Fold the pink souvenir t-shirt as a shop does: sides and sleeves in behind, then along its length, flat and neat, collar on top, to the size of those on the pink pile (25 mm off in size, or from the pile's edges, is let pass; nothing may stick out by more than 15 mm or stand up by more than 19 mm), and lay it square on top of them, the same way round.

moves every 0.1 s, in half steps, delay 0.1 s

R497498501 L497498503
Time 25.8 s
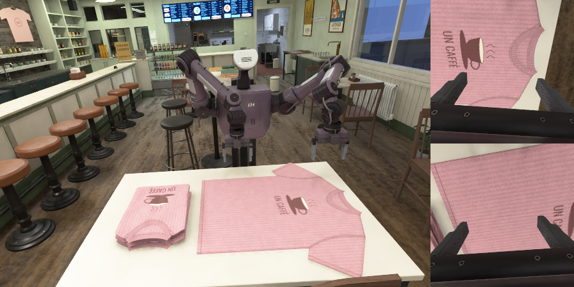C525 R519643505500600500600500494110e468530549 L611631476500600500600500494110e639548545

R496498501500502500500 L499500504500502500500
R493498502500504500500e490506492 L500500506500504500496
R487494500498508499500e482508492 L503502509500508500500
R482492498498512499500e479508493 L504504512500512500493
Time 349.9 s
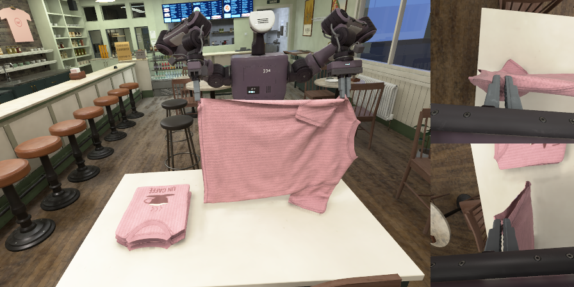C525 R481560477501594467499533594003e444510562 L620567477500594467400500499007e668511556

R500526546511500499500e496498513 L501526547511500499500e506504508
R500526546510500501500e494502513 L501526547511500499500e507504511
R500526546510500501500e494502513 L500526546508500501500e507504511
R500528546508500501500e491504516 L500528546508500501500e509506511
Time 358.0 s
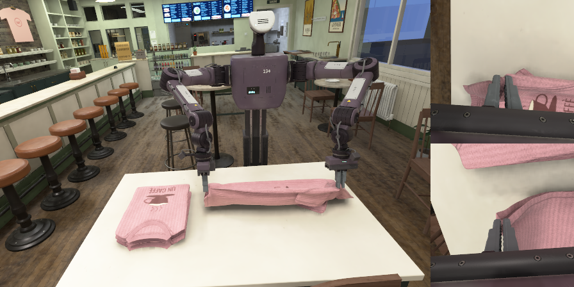C525 R482650457499598478499522598003e448547531 L621657459500598478400500499007e662550524

R501536473 L500532481498498499500e483530482
R501536473e519516481 L501532479e482532484
R501534473e535520471 L502532480
R499534472 L501532479
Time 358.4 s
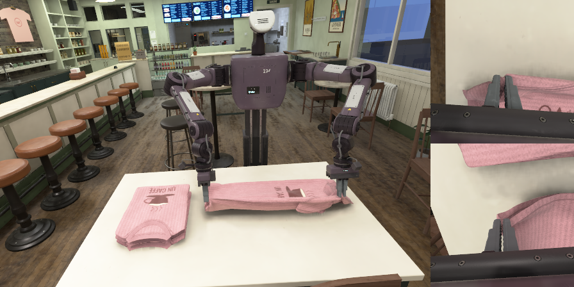C525 R482659451500597477499523597003e453551526 L621664454501597478400500498007e659556521

R501534473 L499532479
R500534475 L500534481
R501532473 L501536479
R499530472 L501538477497500501500
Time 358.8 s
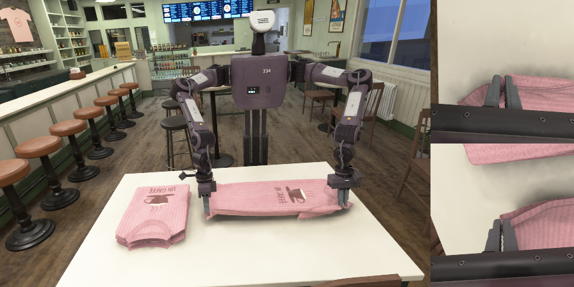C525 R482667444500597478499522597003e461557521 L621672449501597478400500499007e654560518

R498530474497500501500 L499538477
R500530475496500501500 L499536479498500499500
R500534475 L500532481
R498538474 L501524485498500499500
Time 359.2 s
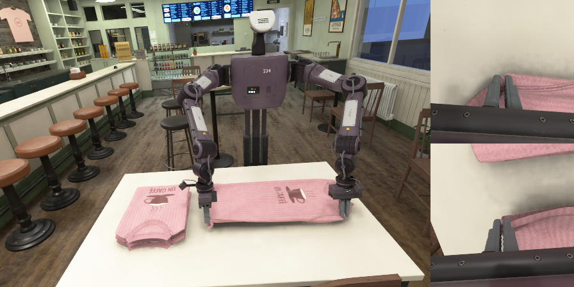C525 R482674437500597476499524597003e468564518 L621681443500597477400500499007e647567515

R498538480 L501516492
R501532485 L501508496
R501524492 L501502498
R499514497498500499524 L500500500498500499520
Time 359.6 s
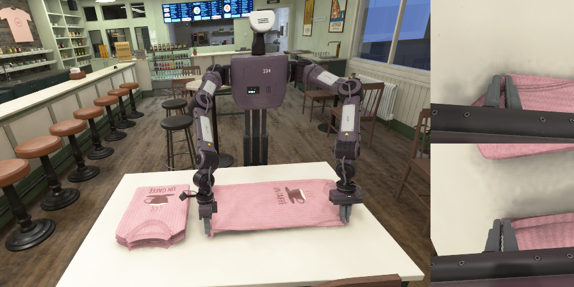C525 R482683432500597476499524597003e479575516 L621685441500597476400500499007e644570513

R499504502
L499498504500500500500
hold
R497498508
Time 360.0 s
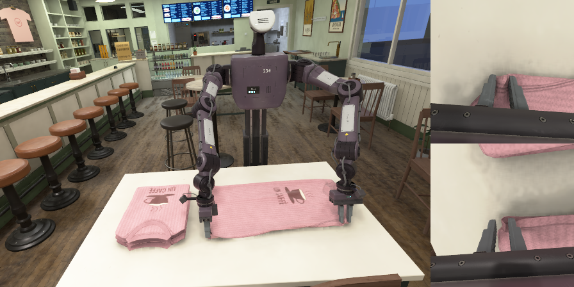C525 R482684431500597476499524597025e484578516 L621685441500597476400500499026e643571513

hold
R499496508500500500511 L499498502500500500511
L499496502
R500492506 L499494504
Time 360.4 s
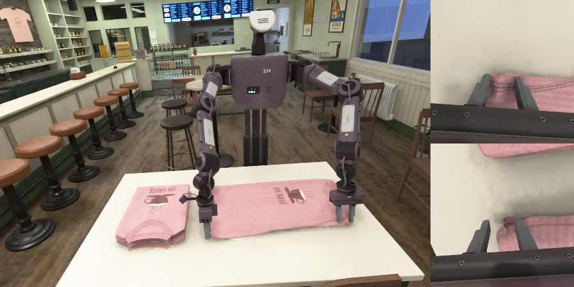C525 R482684431500597476499524597038e484578516 L621685441500597476400500499038e643571513

hold
hold
hold
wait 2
R499494508500500500506 L501488504500500500506
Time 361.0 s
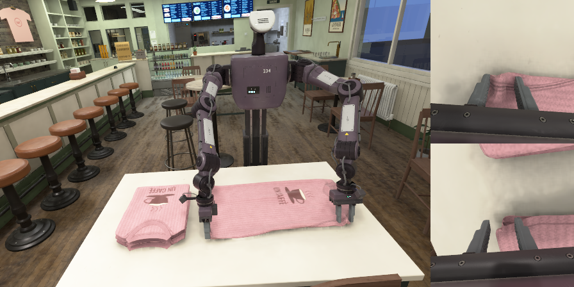C525 R482684431500597476499524597038e483578516 L621684441500597476400500499038e643570513

R499492508 L501478504502498501500
R499486508502500501500 L503466505504494501500
R501482509 L501458509508494503500
R501478509502500501500 L503454509508490503500
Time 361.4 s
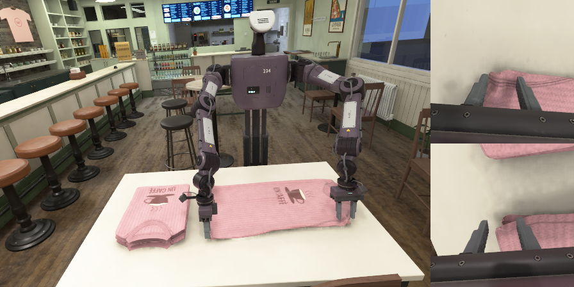C525 R482682431500597477499523597044e483577516 L621679441500598478400499496044e645568513

R499478510504502499500 L507460511508484503500
R498474512504502499500 L508466513508476503500
R500470513504500501500 L511474516507470504500
R499472515504500499500 L515476520505464504500
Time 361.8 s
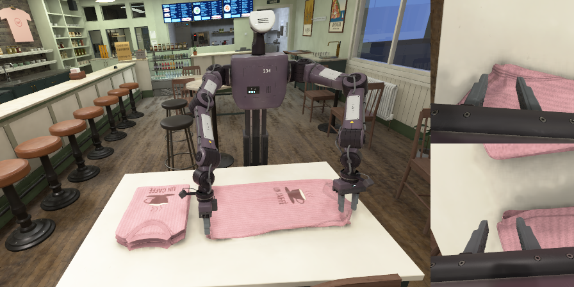C525 R482677432500598479500521598044e481573515 L623671443501599484402497482044e647564514

R501474517506500500500 L518478523505462504500
R500478519506500500500 L518480523505464504500
R500480519506500500500 L519484525505464504500
R499482523506500500500 L517486525505462504500
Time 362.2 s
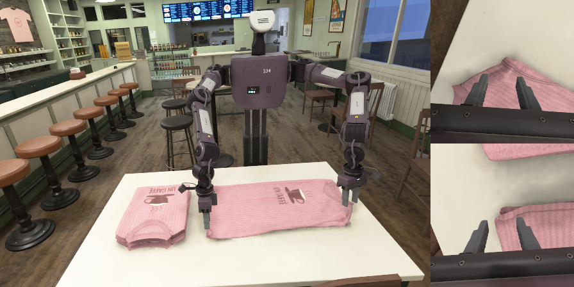C525 R482672435500599483500517599044e478569515 L626667447501599488411496455044e652562516

R498480525504500499500 L517490525505462504500
R498482531506500500500 L515490524505464504500
R498484533506500500500 L511492523504464506503e505496504
R498484533506500500500 L510494522504462506500e504502501
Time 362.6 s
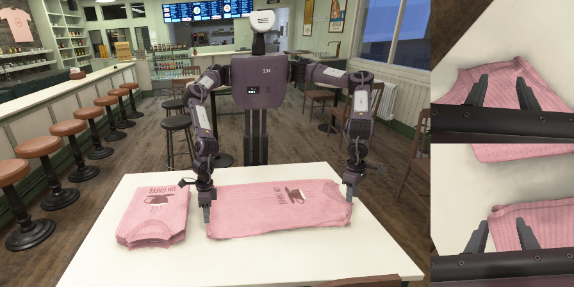C525 R482669440500599488499512599044e474564515 L630665452501600492427495431044e656563519

R497486535506500500500 L504494518505462504500e500508500
R499488535506500500500 L503498518506462502500e496512499
R499490535506500500503 L500498513504464501500e493508496
R499492535506500500500 L500500513502464501500
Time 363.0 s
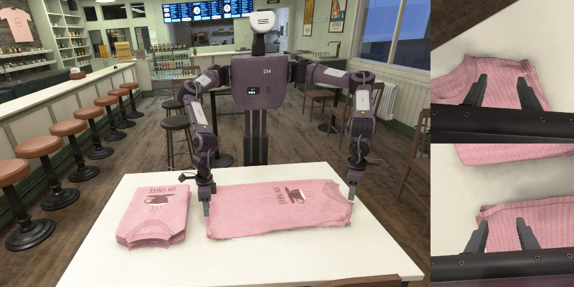C525 R482666446500600492499508600044e468561517 L631665455500600495451496413047e658563521

R499498534506500500500 L500502513502462501500
R500498532504500499500 L500504513504464501500
R501500530504500499500 L501504511504466501500
R502502526504500499500 L499504510502470501500
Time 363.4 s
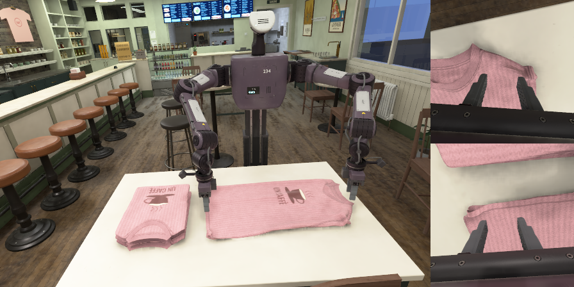C525 R482666453500600496499504600047e464559519 L632665457500600498477498403047e658565522

R501502523504500499500 L499504508502474501500
R501502521504500499500 L498502506502478501500
R501502517 L498502506502482501500
R500502513502500501500 L501502504500488500500
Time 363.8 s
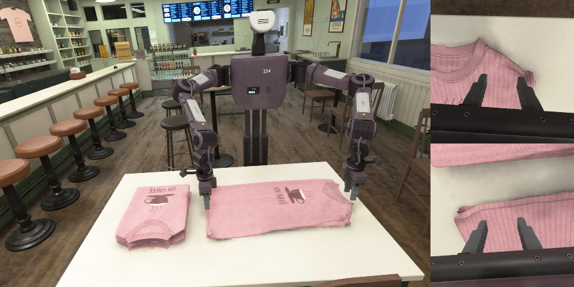C525 R482666457500600499499501600047e463558520 L631666459500600499496499400047e658566522

R499500508 L499502504500494500500
R500500506 L499500504500496500500
hold
hold
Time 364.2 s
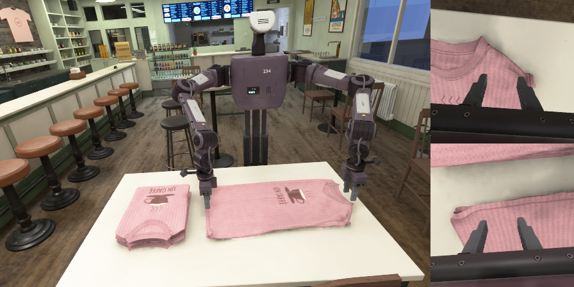C525 R482667459500600500499500600047e462558520 L632667459500600500501500400047e658567522

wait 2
R500508500 L499508502
R501520496500500500497 L498520499500500500497
R502534494 L497534497
R503544491 L497544497
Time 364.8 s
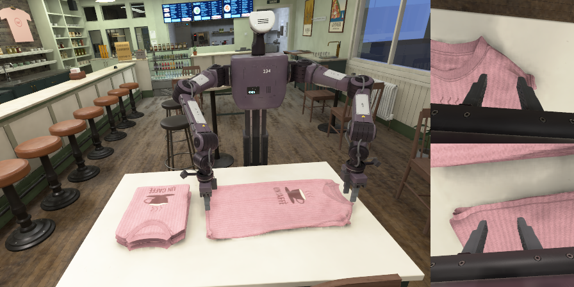C525 R482669458500600500500500600047e464560519 L631669459500600500501500400047e657568521

R501548490 L496548499
R501544492 L496544499
R502536494499500497500 L496534499500502500500
R501526496 L499524502
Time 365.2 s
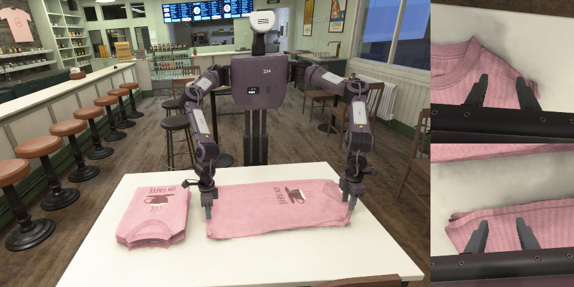C525 R483680455500600500499500600044e470568517 L631680457500600500501500400044e652573519

R500512500 L500512500
hold
hold
hold
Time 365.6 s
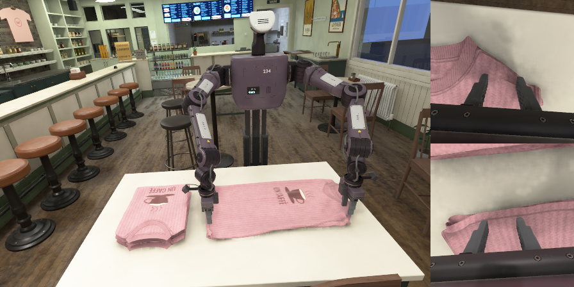C525 R483683454501600500499500600044e473571517 L631683457500600500500500400044e650576518

hold
hold
R498498506 L499496504
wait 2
L499498504
hold
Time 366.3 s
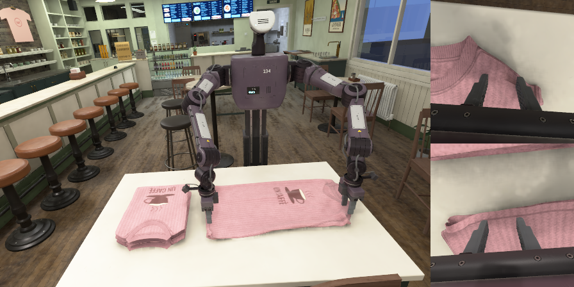C525 R483683454501600500500500600044e472571517 L631683457500600500500500400044e650575518

hold
R499504504 L499504504
R499516504 L499514504
R501524504 L499522504
R501526504 L499524502
R501520504 L499520502
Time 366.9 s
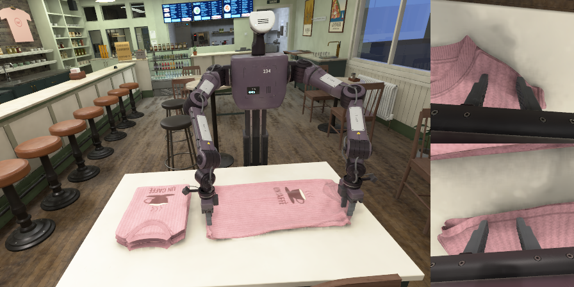C525 R483686454501600500500500600044e475574517 L630686457500600500500500400044e649577518

R498514506 L499510504
R498512506 L499506504
R498508506 L499504502
hold
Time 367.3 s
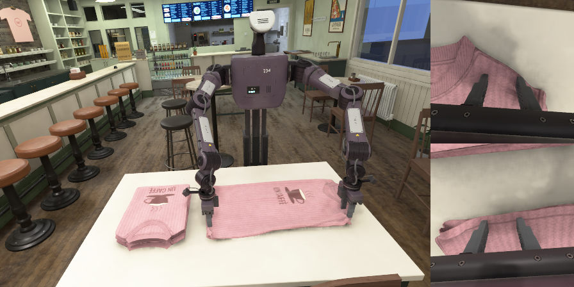C525 R483688454501600500500500600044e477576517 L630688457500600500500500400044e647578518

R500506506
hold
R499504504 L499502504
R500504506500500500492 L501502504500500500492
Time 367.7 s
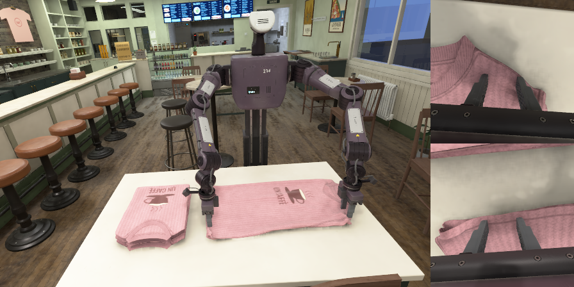C525 R483688454501600500500500600044e476575517 L630688457500600500500500400044e647578518

R500504506
hold
hold
hold
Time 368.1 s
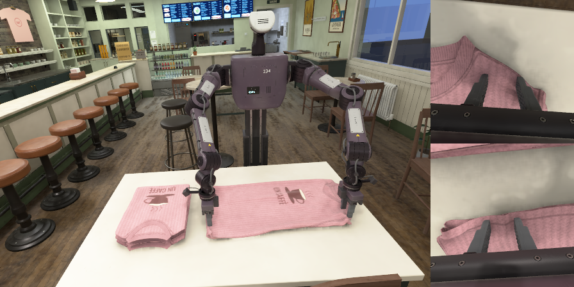C525 R483688454500600500500500600036e476575517 L630688457500600500500500400043e648578518

L499502502
R499504504500500500492 L499502502500500500492
hold
hold
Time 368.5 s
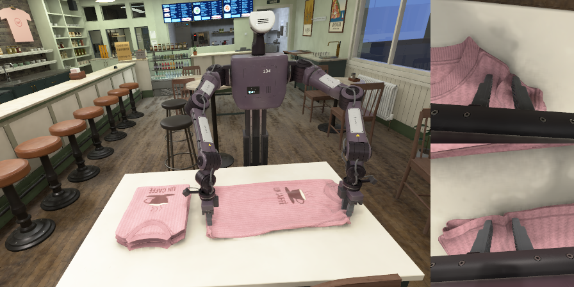C525 R483688454500600500500500600029e476575517 L630688457500600500500500400029e647578518

hold
R501504504500500500492 L501504503498500499492
hold
L501502504
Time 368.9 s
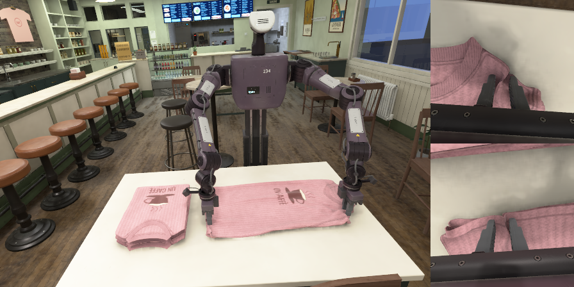C525 R483688454500600500500500600021e476575517 L630688457500600500500500400021e648578518

hold
R500504506502500501493 L501504503500500500493
hold
L499502504
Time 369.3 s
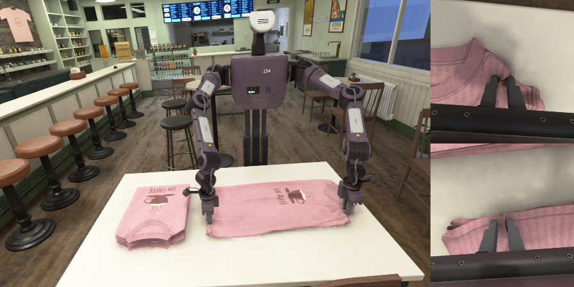C525 R483688454500600500500500600015e476575517 L630688457500600500500500400015e648578518

hold
R499504504500500500493 L499502502500500500493
R499504504500500500493 L499502502500500500493
R500504506501500498495
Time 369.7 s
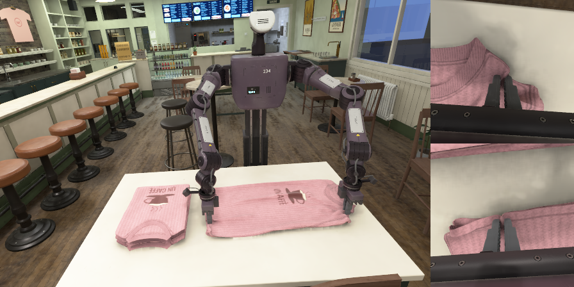C525 R483688454500600500500500600006e476575517 L630688457500600500500500400006e648578518

L501504504500500500495
R500504506500500500500 L501502504
hold
R500506506
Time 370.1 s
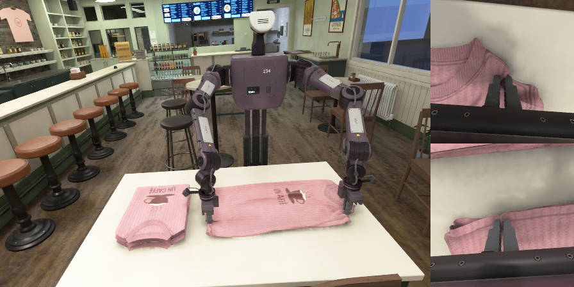C525 R483688454500600500500500600004e476575517 L630688457499600500500500400006e648578518

hold
R500504506
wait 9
R497498508 L503498505503500499500
R495492509503498499500 L504490508505498497500
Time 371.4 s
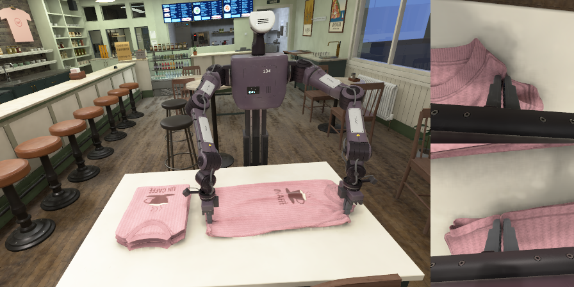C525 R483688454500600500500500600004e476575517 L630688457499600500500500400003e648578518

R496480507504500499500 L502478507
R499466510506500500500 L499466508504500499500
R501454517506500500500 L499454515506500500500
R499446521506500500500 L500446519508500501500
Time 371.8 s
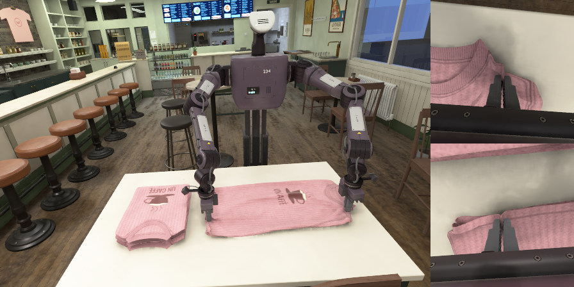C525 R483684455500600503499497600004e475572517 L631684458501600503501503400003e649576518

R498442527508500501500 L500444525508500501500
R498442533508500501500 L496442530508500501500
R498442537508500501500 L499442535508500501500e519468506
R499444542508500501500 L499442540506500500500e520458504
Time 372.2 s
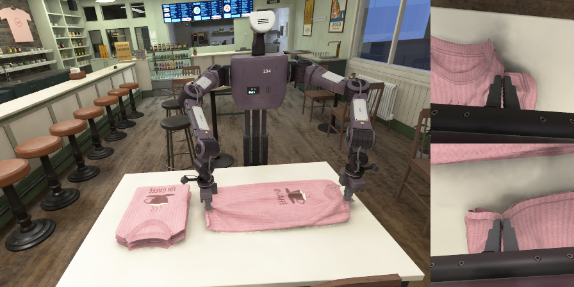C525 R483672460500600508499492600004e468564518 L631672462500600509501509400003e654570519

R498446544509500499500 L500444544506500500500e519452506
R498446544507500498500 L498446546506500500500e516450508
R500448546506500500500 L498448546506500500500e515452505
R500450546506500500500 L500450546506500500500
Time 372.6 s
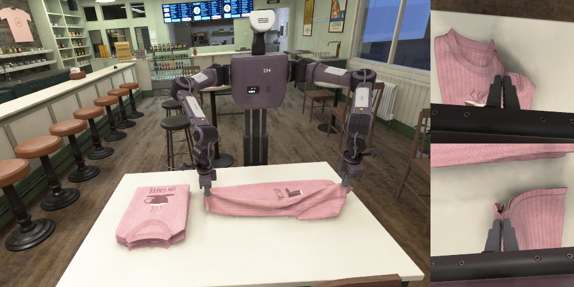C525 R482660468500599514499486599004e460555521 L631660471500599513501513401003e660560523

R499452548506500500500 L501450547506500500500
R498452550 L499452548506500500500
R500454552504500499500e476472522 L498454550506500500500e508444513
R498454552506500500500e484464518 L498454552e509440518
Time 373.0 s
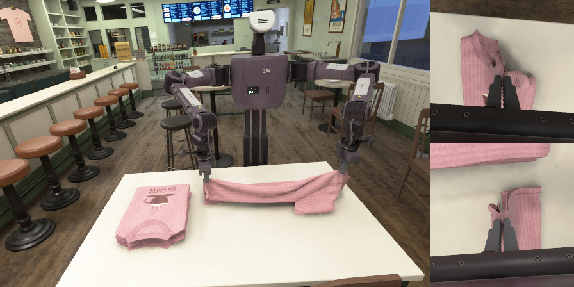C525 R482649478500599517499483599004e452549527 L631649481500598517501517402003e666554528

R498454552506500500500e486462518 L500452552504500499500e513462523
R500454552e484468524 L500456552e514474521
R500454551504500499500e486466525 L500454551504500499500e513474523
R498456550e487466525 L500454551504500499500e513474525
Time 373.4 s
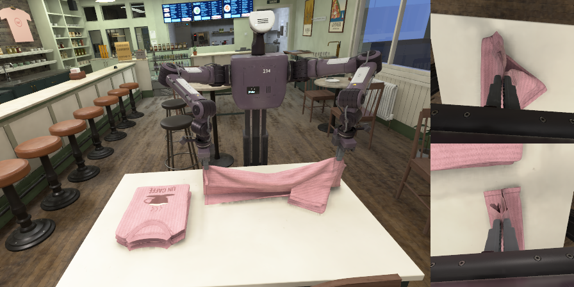C525 R482639489500598520499480598004e446541534 L630639492500598520501520402003e670543534

R498454552504500499500e487470525 L500454551504500501500e512476527
R498454552e489466526 L498454550504500501500e513480530
R499458548504500501500e489472526 L498458550504500499500e511480525
R500462544e491482522 L498462546e505474523
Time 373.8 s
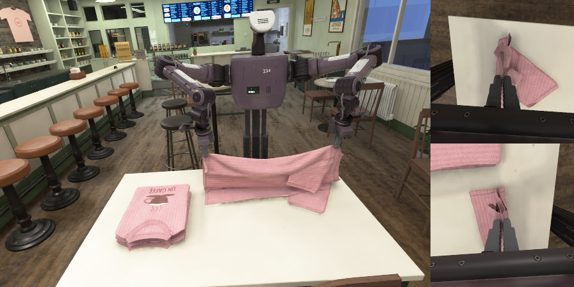C525 R482629500500597522499478597004e442534541 L630629503500597522501522403003e674538542

R501468536e494482519 L501468536e502472520
R499474529503500499500e499478516 L499474527502500501500e499474515
R499482523e501484509 L499482521e497482509
R499488515 L499488515e497488503
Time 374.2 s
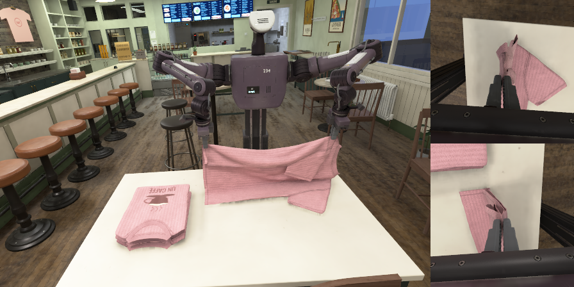C525 R482622508500597524499476597004e440529547 L630622510500597524501524403003e676533548

L499492508
hold
hold
hold
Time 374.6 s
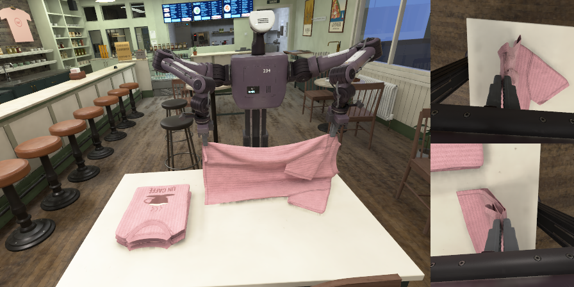C525 R482621510500597524499476597004e439528548 L630621512500597524501524403003e676532549

hold
hold
hold
hold
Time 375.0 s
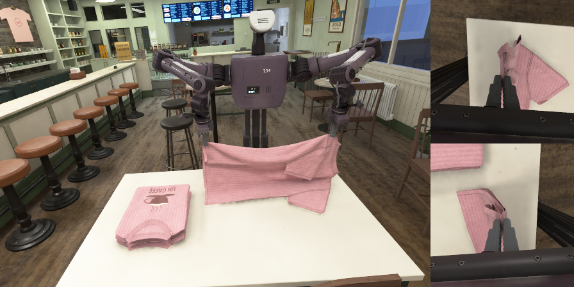C525 R482621510500597524499476597004e439528548 L630621512500597524501524403003e676532549

hold
hold
hold
hold
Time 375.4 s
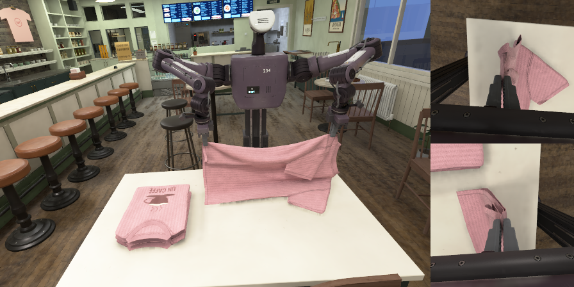C525 R482621510500597524499476597004e439528548 L630621512500597524501524403003e676532549

hold
hold
hold
hold
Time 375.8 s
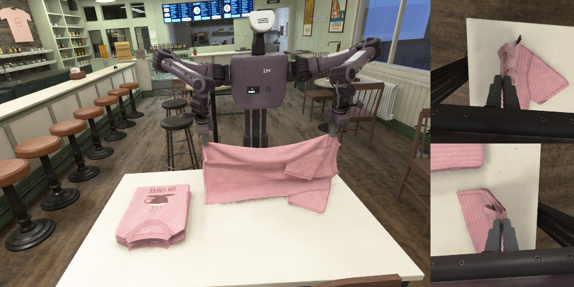C525 R482621510500597524499476597004e439528548 L630621512500597524501524403003e676532549

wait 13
R501506503 L503508503
R502516501502498501500 L504520501
R501534496 L503534497
R501546490500500500500 L503546491
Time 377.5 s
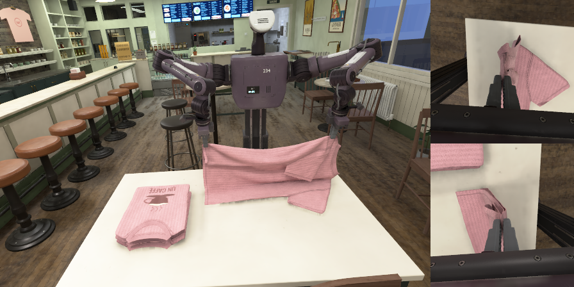C525 R482624509500597525499475597004e440529547 L631624512500597524501524403003e676533548

R499548479 L501548479
R499544466 L498544468500500500500
R500540454 L499540453
R500538448 L501536446
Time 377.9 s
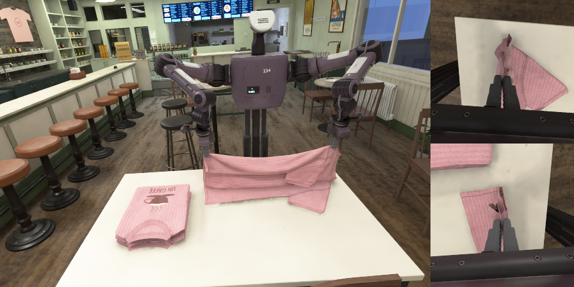C525 R482634503500597525499475597004e443533541 L631634506500597525501525403003e673534542

R499536445 L501534446e468516451
R500534448e542514455 L500534448
R500532448e542520457 L500532449e467522453
R500530448e537534459 L500530448e466530455
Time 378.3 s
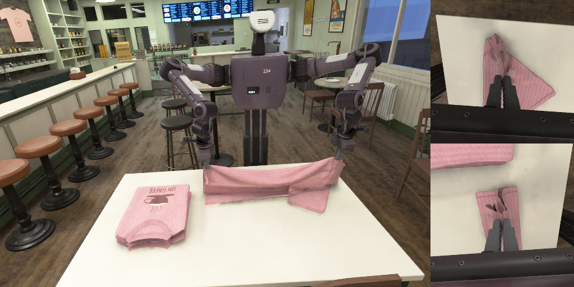C525 R482642490500597525499475597004e451536531 L631643493500597525501525403003e667537532

R499530451e538538462 L502530450e464530456
R500526454 L499526453
R499518464 L499518466
R498510480 L501510479
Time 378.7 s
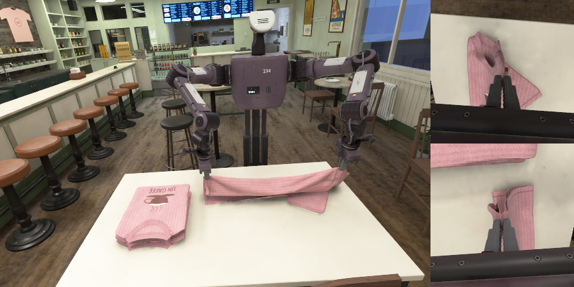C525 R483649479500597525499475597004e458543524 L631649482500597525501525403003e660542524

R500502494 L501502492
hold
hold
hold
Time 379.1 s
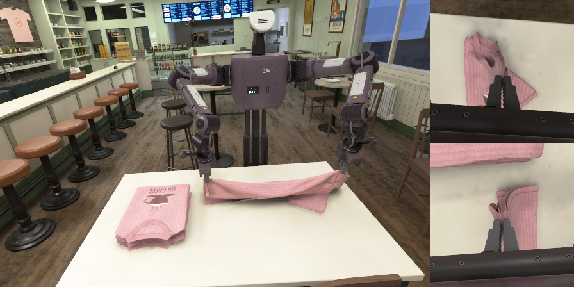C525 R483650477500597525499475597004e461544522 L631650480500597524501524403003e658543522

hold
hold
hold
hold
hold
